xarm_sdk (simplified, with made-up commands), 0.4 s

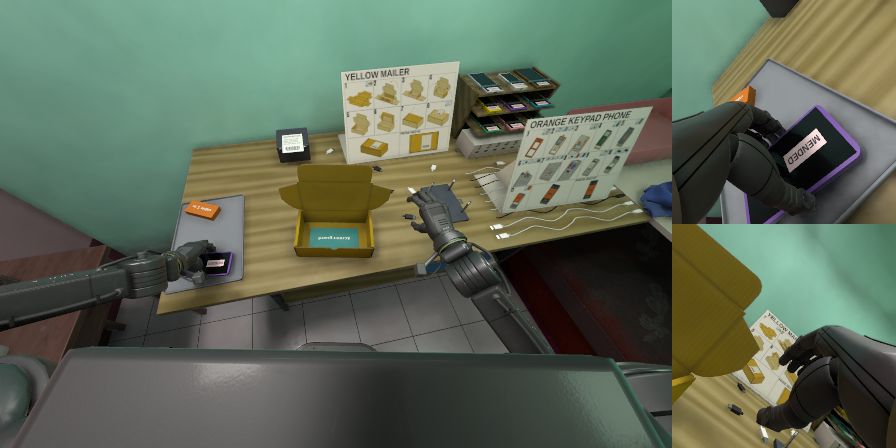R 455 -187 153, 68 18 -71, 69 18 70, 50, tips 12 8 105, 17 71 105, 3 71 105, -10 71 102, -23 73 92. L 366 364 22, 1 0 -100, -100 -6 -1, 66, tips 13 1 104, 17 -77 105, 3 -78 105, -11 -77 102, -22 -70 93. Base. Head 1 57. Camera 122 2 611, 54 1 -84, 1 -100 0
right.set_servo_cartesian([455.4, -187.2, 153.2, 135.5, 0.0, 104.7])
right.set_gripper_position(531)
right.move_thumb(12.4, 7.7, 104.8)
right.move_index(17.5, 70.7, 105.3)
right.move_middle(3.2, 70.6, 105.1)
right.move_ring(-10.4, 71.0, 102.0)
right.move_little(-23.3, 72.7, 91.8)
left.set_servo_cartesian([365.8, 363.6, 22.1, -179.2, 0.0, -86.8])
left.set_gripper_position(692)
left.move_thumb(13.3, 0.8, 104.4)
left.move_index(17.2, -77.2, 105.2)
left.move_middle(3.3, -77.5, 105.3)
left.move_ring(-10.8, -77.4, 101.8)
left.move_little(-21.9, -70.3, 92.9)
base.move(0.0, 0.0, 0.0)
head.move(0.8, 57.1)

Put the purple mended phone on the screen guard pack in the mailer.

right.set_servo_cartesian([454.7, -187.1, 153.7, 135.4, 0.0, 104.7])
right.move_thumb(12.5, 8.0, 104.8)
right.move_index(17.5, 71.4, 105.4)
right.move_middle(3.2, 70.6, 105.5)
right.move_ring(-10.4, 70.9, 101.9)
left.set_servo_cartesian([393.8, 282.8, 86.6, -179.0, 0.0, -87.7])
left.set_gripper_position(539)
left.move_thumb(14.0, -24.0, 104.1)
left.move_index(16.9, -64.1, 105.2)
left.move_middle(3.6, -69.9, 105.1)
left.move_ring(-10.6, -73.6, 101.9)
left.move_little(-22.6, -73.1, 91.5)
base.move(0.0, 0.1, 0.0)
head.move(0.7, 57.1)
